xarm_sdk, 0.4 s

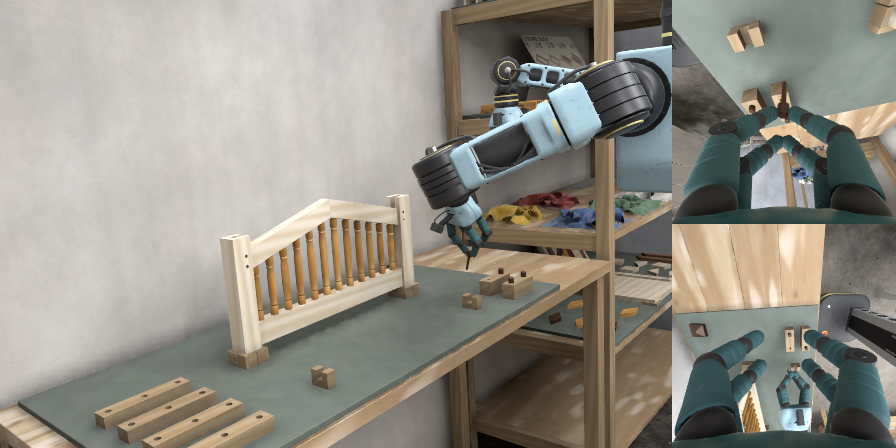R 531 -226 317, -2 0 -100, -100 0 2, 40, tips 18 -28 131, 19 28 131, -19 28 131, -19 -28 130. L 504 -20 143, 4 -47 -88, 98 -15 12, 8, tips 19 11 130, 19 -13 131, -19 -7 130, -19 4 130. Base. Camera -348 1189 485, 73 -66 -18, -68 -72 -8
right.set_servo_cartesian([531.4, -225.9, 317.2, 178.9, 0.0, -89.7])
right.set_gripper_position(307)
right.move_thumb(18.5, -28.1, 130.9)
right.move_index(18.6, 28.4, 131.0)
right.move_middle(-18.6, 28.2, 131.0)
right.move_ring(-18.6, -27.9, 130.5)
left.set_servo_cartesian([504.1, -20.1, 143.1, 172.3, 26.9, 77.7])
left.set_gripper_position(60)
left.move_thumb(18.5, 10.9, 130.5)
left.move_index(18.6, -13.1, 130.6)
left.move_middle(-18.6, -7.0, 130.3)
left.move_ring(-18.6, 4.3, 130.3)
base.move(0.0, 0.0, 0.0)

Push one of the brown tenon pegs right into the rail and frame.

right.set_servo_cartesian([531.3, -225.5, 317.4, 178.9, -0.1, -89.7])
right.move_thumb(18.5, -28.2, 130.8)
right.move_index(18.6, 28.3, 130.9)
right.move_ring(-18.6, -27.6, 130.4)
left.set_servo_cartesian([505.5, 78.7, 148.8, 165.6, 12.6, 64.3])
left.set_gripper_position(0)
left.move_thumb(18.5, 3.3, 127.4)
left.move_index(18.6, -1.1, 125.6)
left.move_middle(-18.6, 4.7, 124.5)
left.move_ring(-18.6, -6.6, 124.5)
base.move(0.0, 0.2, 0.0)
